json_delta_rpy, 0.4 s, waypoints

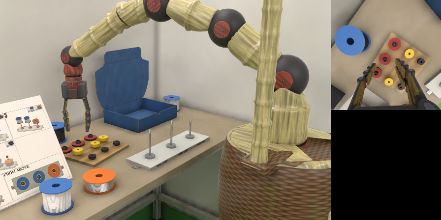R 738 315 95, 0 -2 -100, -58 -82 1, 63. Base. Camera -512 947 596, 72 -63 -30, -66 -76 1

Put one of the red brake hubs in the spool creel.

{"arm": {"position": {"x": 3.0, "y": 0.6, "z": -15.6}, "rotation": {"roll": 0.5, "pitch": -0.2, "yaw": 0.1}}, "base": {"forward": -0.4, "left": 0.4, "turn_left": 0.0}}
